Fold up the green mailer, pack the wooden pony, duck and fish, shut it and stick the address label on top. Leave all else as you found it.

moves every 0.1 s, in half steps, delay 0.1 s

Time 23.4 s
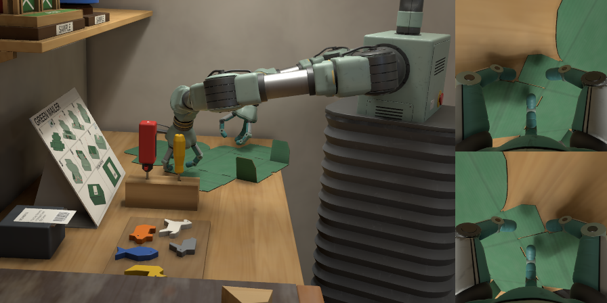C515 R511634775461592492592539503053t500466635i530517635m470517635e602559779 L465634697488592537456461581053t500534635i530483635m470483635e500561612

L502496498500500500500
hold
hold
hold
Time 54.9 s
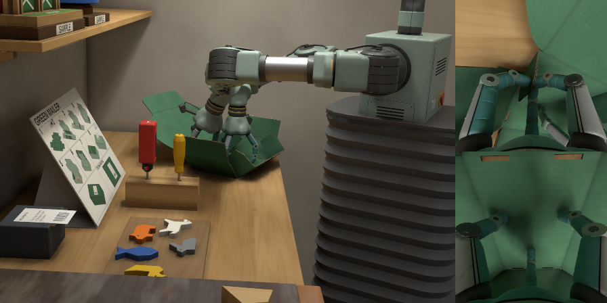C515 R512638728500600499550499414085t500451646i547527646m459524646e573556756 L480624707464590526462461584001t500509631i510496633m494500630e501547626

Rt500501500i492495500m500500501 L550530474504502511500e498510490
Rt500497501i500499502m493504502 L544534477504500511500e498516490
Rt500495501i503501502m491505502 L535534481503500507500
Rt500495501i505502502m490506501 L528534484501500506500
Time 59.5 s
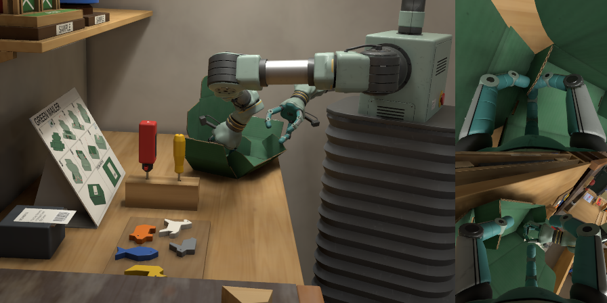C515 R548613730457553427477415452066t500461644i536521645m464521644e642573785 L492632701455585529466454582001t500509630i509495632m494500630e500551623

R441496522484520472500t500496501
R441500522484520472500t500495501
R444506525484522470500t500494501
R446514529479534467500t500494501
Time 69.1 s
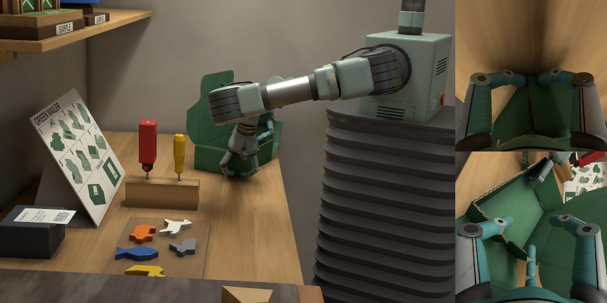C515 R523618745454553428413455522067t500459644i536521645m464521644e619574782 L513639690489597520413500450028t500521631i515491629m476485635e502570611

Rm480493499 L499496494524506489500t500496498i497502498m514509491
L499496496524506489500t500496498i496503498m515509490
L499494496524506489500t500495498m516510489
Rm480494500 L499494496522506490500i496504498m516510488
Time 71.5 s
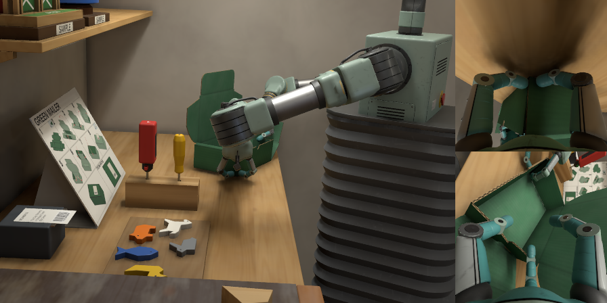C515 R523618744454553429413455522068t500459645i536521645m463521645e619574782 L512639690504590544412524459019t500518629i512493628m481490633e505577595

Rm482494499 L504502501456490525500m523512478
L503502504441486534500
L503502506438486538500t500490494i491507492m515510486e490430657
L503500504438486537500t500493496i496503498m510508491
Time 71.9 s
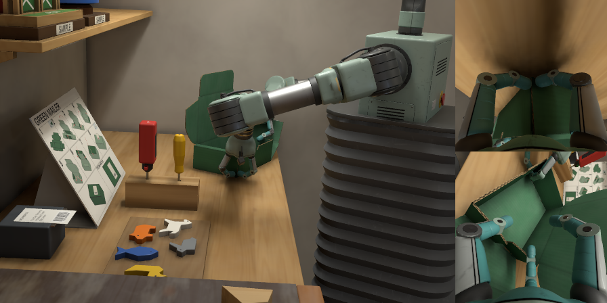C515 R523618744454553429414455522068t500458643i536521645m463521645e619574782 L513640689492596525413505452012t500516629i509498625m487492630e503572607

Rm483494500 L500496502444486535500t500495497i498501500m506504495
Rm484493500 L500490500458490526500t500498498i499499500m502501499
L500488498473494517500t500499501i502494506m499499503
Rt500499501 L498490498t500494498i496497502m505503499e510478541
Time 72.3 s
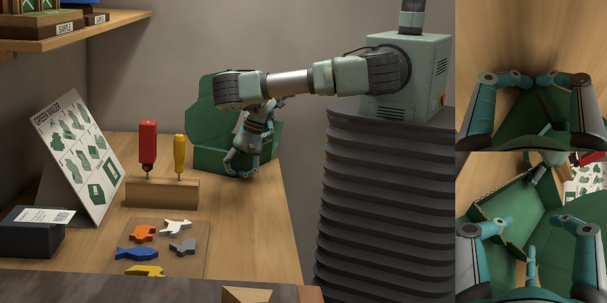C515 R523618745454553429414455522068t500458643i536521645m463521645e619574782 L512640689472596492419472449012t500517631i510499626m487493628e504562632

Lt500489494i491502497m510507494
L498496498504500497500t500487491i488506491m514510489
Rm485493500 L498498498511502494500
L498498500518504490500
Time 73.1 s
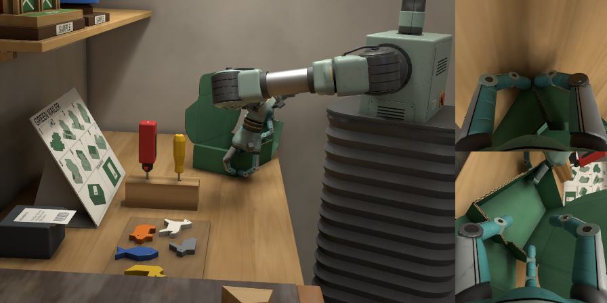C515 R523618745454553429413455522068t500458645i536521645m463521645e619574782 L512639689476597499417479448009t500514631i508495629m488492630e503562626

L500496502528508484500t500484489i483510485m519513481
L500496502528506484500m519512480
Rm486492500 L500496502526506487500t500485489
Rm486492499 L500496502526506487500
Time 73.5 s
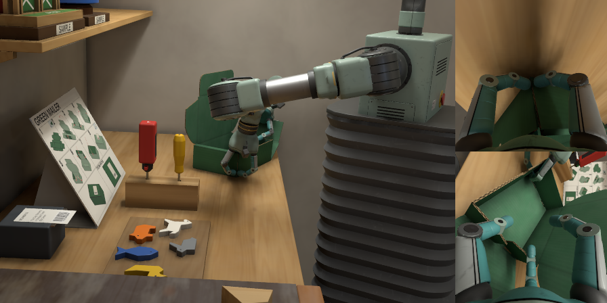C515 R523618744454553429414455522068t500459644i536521645m463521645e619574782 L512639689485598515414495449008t500514630i507494629m488493631e502567614

Rm487492499 L500496502524508487500i485511485m520512479
L500498502522508488500
L500498502520506488500
L502498500520506488500t500486490i488510489m522511477
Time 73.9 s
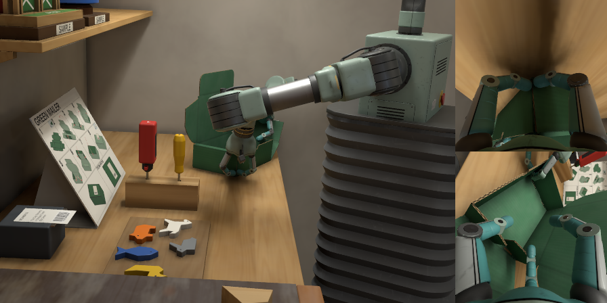C515 R523618745454553429414455522067t500459644i536521645m464521644e619574782 L512639690493595529412508453007t500513630i505495627m487494632e502571605

Rt500499501 L502496500522506490500m523511475
L502496500520506490500
L500496500518504490500
Rt500499500m486492500
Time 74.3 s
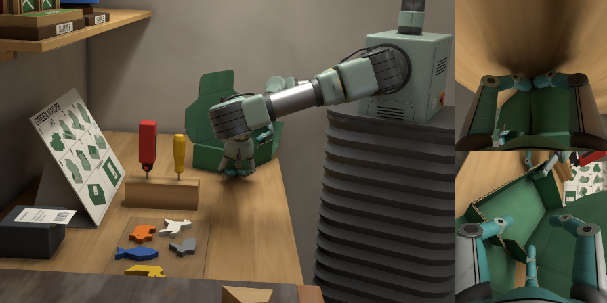C515 R523618745454553429414455522068t500458644i536521645m464521644e619574782 L512639690500592540412519457008t500513630i505495627m486494632e504575597

L500496502507502497500
Lt500487492i489511489m524511473
hold
hold
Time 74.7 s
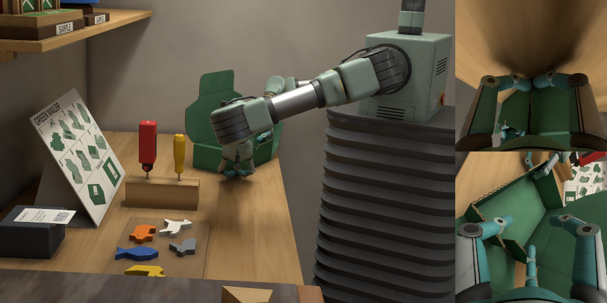C515 R523618745454553429414455522068t500458644i536521645m464521644e620574782 L512639690503590544412523458008t500513629i505495628m486493632e505576595

Rm487492501 L502498502485498509500
L502500502469494516500t500488494i491510492m523510474e483466569
L505500503459492522500t500491496i495508496m520509478
L502502502460492524500t500494497i497505498m515506485
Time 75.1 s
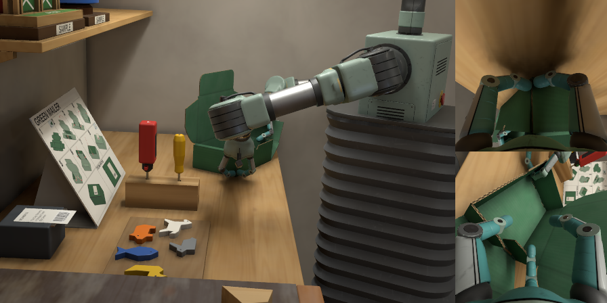C515 R523618745454553429414455522068t500458644i536521645m464521645e620574782 L512639690497594534412514454007t500513630i505495628m486494632e504574599

L502502502463492521500t500498498i498501499m506502496
L500502500469492518500t500501499i500498500m499499501
L502504498474494513500
Rt500500499m487492499 L502504498480496510500
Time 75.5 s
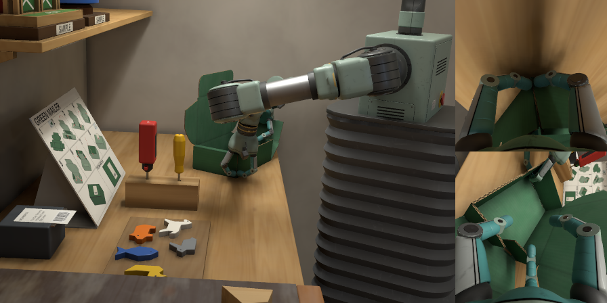C515 R523618745454553429414455522068t500458644i536521645m464521645e619574782 L512640690485598514414494449009t500514630i506496628m486494632e502568614

L501504496483496507500
L501504496487498505500t500503500i503498500m498498500
Rt500499500 L501502496494498499500t500502500m498498500
L503498495501500494500t500502500i503498500m497498500
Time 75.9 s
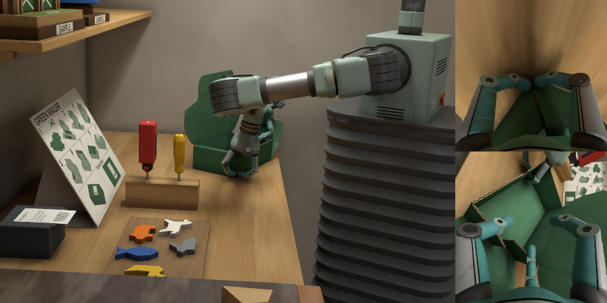C515 R523618745454553429414455522067t500459643i536521645m464521644e619574782 L512640689481598505415486449013t500516630i507494628m483492633e502566621

Rt500499501 L503490495508502490500t500504501i508496502m496497500
L503478495513504485500t500505502i509496503m497497500
L505450495519504482500t500507502i511496503m495496499
L505424495523504481500i508497503m497497499
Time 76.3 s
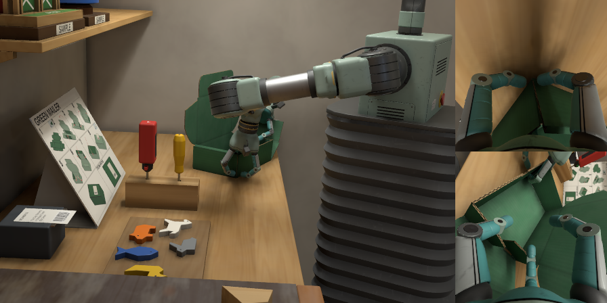C515 R523618745454553429413455522068t500458644i536521645m464521644e619574782 L513639689487599509414493449026t500520631i515490630m478488633e502566618

L504400497526504477500m498498499
L500394498531506472500t500498500i501500501
L495406505541506461500t500494499i496503499m505503498e500498414
L491426514548502454500t500490496i490506494m511507494
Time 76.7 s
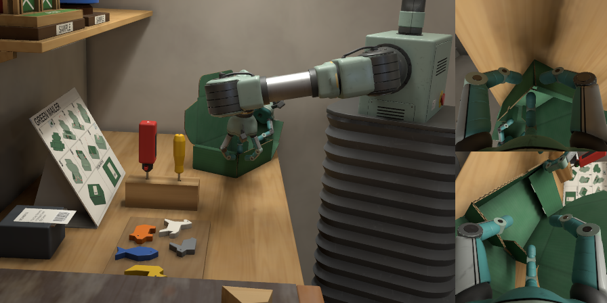C515 R523618745454553429413455522068t500458644i536521645m463521644e619574782 L514623689502597525413514452034t500523632i521488632m476486632e500563607

L484450536539478448500t500487493i484509489m518511489
L484464556523452441500t500501502i500500502m502501502
L485472572510436435500t500507504
L486478574506434436500t500503503i501499504m498499504
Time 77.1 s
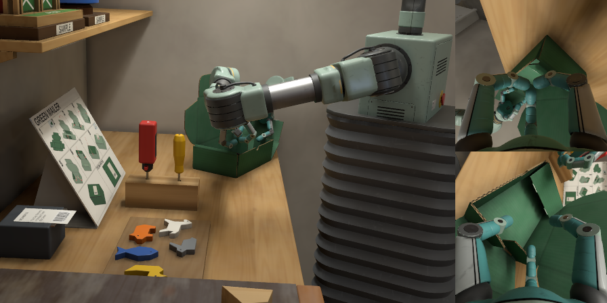C515 R523618744454553429413455522068t500458644i536521645m463521644e619574782 L512614696524585546431549446013t500515630i511494628m487492628e501567598

Rm488491500 L479488559510452449500t500499501i500500502m500500502
L471500538517474464500t500497499i497502499m504502499
L465512521521490480500t500491495i489506493m511507493
Rt500501500 L470518514518498488500t500496501i497502501m503502501
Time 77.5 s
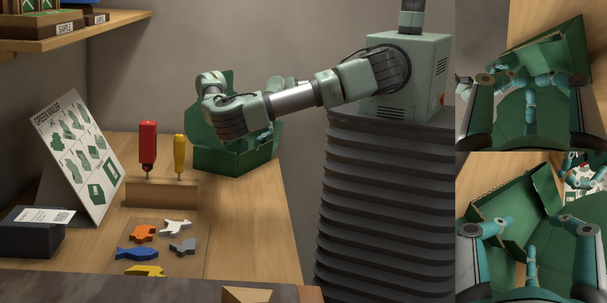C515 R523618745454553429413455522068t500458644i536521645m463521644e619574782 L509612706534573559464568436014t500516631i512493631m486492631e504575603

L480522510i499501503m501501503
L489524506t500499503i500500504m500500504
L496524503t500497501i497501502m503501502
Rt500499500 L500526500t500496500i496502500m504502500
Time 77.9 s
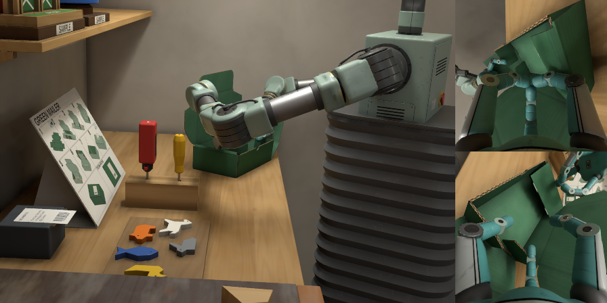C515 R523618744454553429413455522067t500459644i536521645m464521644e619574782 L505616707537568563466573441005t500511632i508496632m490495632e505580603

Rm488491500 L500528500t500496501i496502500m504502500
Rm489491499 L502534500t500498501i498502499m503502499
L502540502500500500500t500499499i496504497m504503497
Rm490490499 L502544502t500500499i495505496m505504496
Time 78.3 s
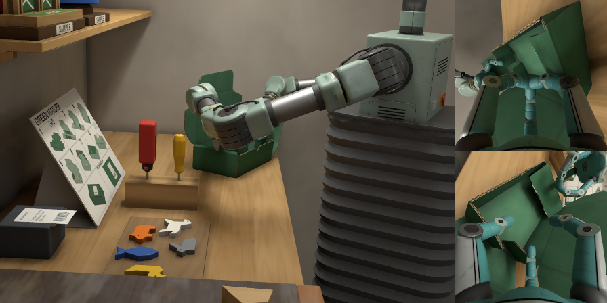C515 R523618744454553429413455522068t500459644i536521645m462522644e619574782 L505617707536569563466573440000t500504632i506494634m492494634e506580604

Rt500499500 Lt500500499
Rm491490500 Lt500501499
Rt500498500m491489500 Lm505505497
Rm492489500 Lm505505497
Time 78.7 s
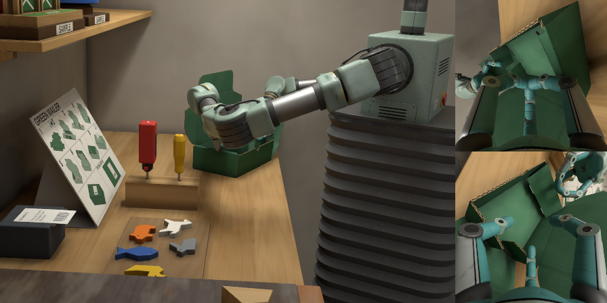C515 R523618744454553429414455522068t500460644i536521645m462522644e619574782 L505618707534570562465571439000t500503632i506493634m493493634e506580604

Lt500502499i495506497
Rt500498500
hold
Rm492489500 Lm505504497
R503520495495502495500t500498500 Lt500503499i496505497
R503520495497504496500m493489499 Lm504504497
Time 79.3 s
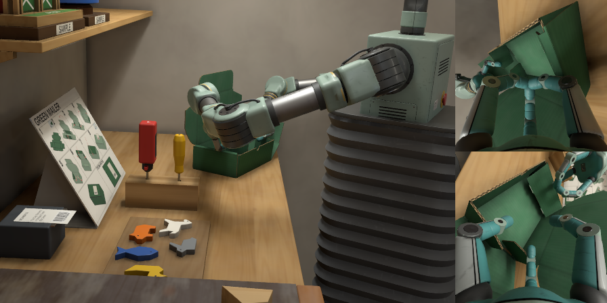C515 R523618744454553429414455522068t500459644i536521645m463521645e619574782 L505618708534571562465571439000t500503632i506493634m493493634e506580604

R501520496497508496500
R499522494498510498500m493489499 Li496505497
R497522494498510500500
R495522495498510500500m492492500
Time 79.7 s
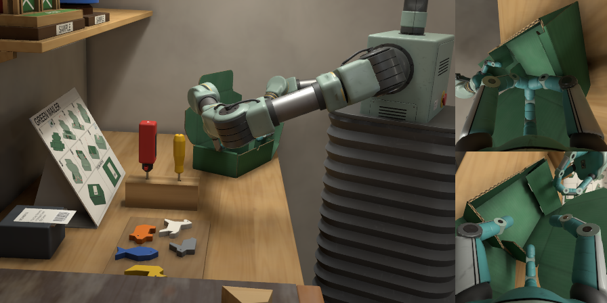C515 R523618744451553431415454525066t500459643i536521645m464518644e620574782 L505618708534571562465571439000t500503632i506493634m493493634e506580605

R497522494500508500500t500497501m491494501 Lt500504499i496504497
Rm490496501
Rt500496501 Lm504503497
Rm489498501
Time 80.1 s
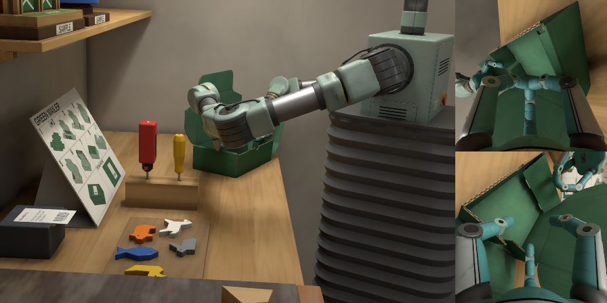C515 R522618744447554434416453528064t500460644i536521645m466516644e621575782 L505618708534571562465571439000t500503631i506493633m493493633e506580605

Rm489499501
Rt500495501m488500501 Lt500504500
Rm488500501 L500534500i497504498
Rm488501501 L497518505505504495500
Rt500495501m487502501 L494500511505506495500
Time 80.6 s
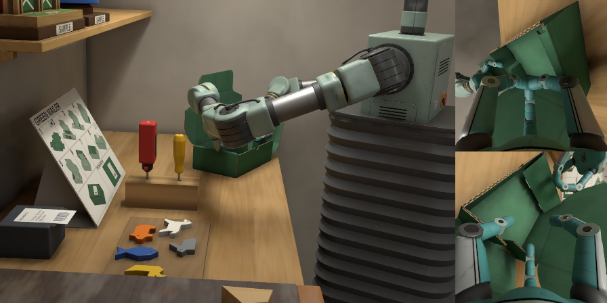C515 R522618744447554434416453528065t500459644i536521645m465517644e621574782 L505618708534571562465571439000t500503631i506493633m492493633e506580605

Rm487502501 L494484511t500504500i497503498
Rm487503501 L493468507507506495500
Rt500495501m486503501 L492450489t500503501i499501499m502500499
Rm484502501 L486432472t500506501i503497500m498498500
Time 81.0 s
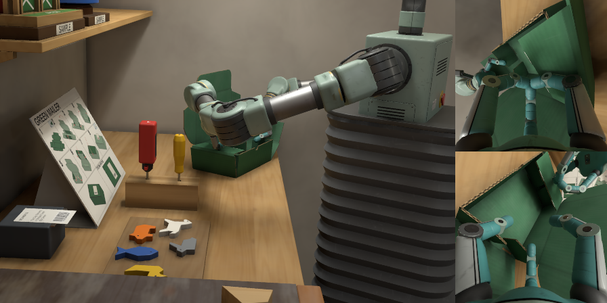C515 R521618744448554434416453528065t500459644i536521645m468520644e622574782 L504614709537569562465573441001t500508631i506495633m493495633e505578606

Rm482501501 L479422455t500509501i507495500m494495500
Rm482501501 L474420448t500506501m495496500
R506520499t500495500m482501501 L477440456501502506500t500506500i507496500m494496500
Rm482500500 L486464468502502510500t500504500i505498500m495498500
